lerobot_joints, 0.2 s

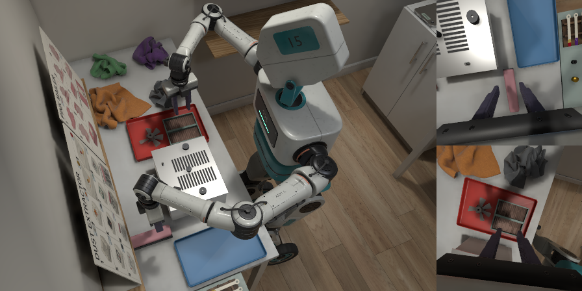R joints 109 61 -99 118 -78 92 133, 392 -262 174, 0 0 -100, -97 -22 0, 43. L joints 100 25 -100 64 -79 89 -137, 580 183 148, -1 0 -100, -9 100 0, 56. Torso joints 338. Base. Camera 541 709 1386, -17 -52 -84, -96 26 3
{"right_j1.pos": 109.4, "right_j2.pos": 60.7, "right_j3.pos": -99.4, "right_j4.pos": 117.7, "right_j5.pos": -78.1, "right_j6.pos": 92.2, "right_j7.pos": 133.5, "right_grip.pos": 34, "left_j1.pos": 99.8, "left_j2.pos": 25.0, "left_j3.pos": -99.7, "left_j4.pos": 64.2, "left_j5.pos": -79.0, "left_j6.pos": 89.4, "left_j7.pos": -136.5, "left_grip.pos": 44, "t1.pos": 338.4, "forward.pos": 0.0, "left.pos": 0.0, "turn_left.pos": 0.0}

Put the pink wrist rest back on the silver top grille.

{"right_j1.pos": 109.4, "right_j2.pos": 60.5, "right_j3.pos": -99.4, "right_j4.pos": 117.7, "right_j5.pos": -78.1, "right_j6.pos": 92.3, "right_j7.pos": 133.7, "right_grip.pos": 34, "left_j1.pos": 95.6, "left_j2.pos": 24.8, "left_j3.pos": -100.8, "left_j4.pos": 63.6, "left_j5.pos": -81.5, "left_j6.pos": 84.9, "left_j7.pos": -136.2, "left_grip.pos": 44, "t1.pos": 338.4, "forward.pos": 0.0, "left.pos": 0.0, "turn_left.pos": 0.0}
